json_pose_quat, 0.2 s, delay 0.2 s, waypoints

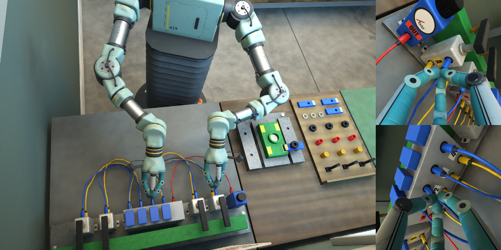R 778 -3 100, 80 12 -58, -58 -9 -81, 0, tips 0 -10 145, 9 1 150, -5 1 148. L 702 229 99, 80 15 -59, 57 12 81, 1, tips 0 11 145, 6 -1 148, -9 0 149. Base. Camera 978 18 1134, -44 6 -90, -13 98 13
{"right": {"position": [0.778, -0.003, 0.100], "rotation": [0.347, -0.675, 0.580, -0.297], "gripper": 0.000, "thumb": [0.000, -0.010, 0.145], "index": [0.009, 0.001, 0.150], "middle": [-0.005, 0.001, 0.148]}, "left": {"position": [0.702, 0.229, 0.099], "rotation": [0.291, 0.565, 0.689, 0.349], "gripper": 0.001, "thumb": [0.000, 0.011, 0.145], "index": [0.006, -0.001, 0.148], "middle": [-0.009, 0.000, 0.149]}, "base": [0.000, 0.000, 0.000]}

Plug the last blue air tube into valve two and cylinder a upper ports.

{"right": {"position": [0.778, -0.003, 0.099], "rotation": [0.346, -0.675, 0.581, -0.296], "thumb": [0.000, -0.008, 0.144], "index": [-0.007, -0.005, 0.142], "middle": [0.006, -0.004, 0.142]}, "left": {"position": [0.700, 0.229, 0.098], "gripper": 0.000, "thumb": [0.000, 0.012, 0.143], "index": [0.001, -0.001, 0.145], "middle": [-0.002, -0.002, 0.145]}}
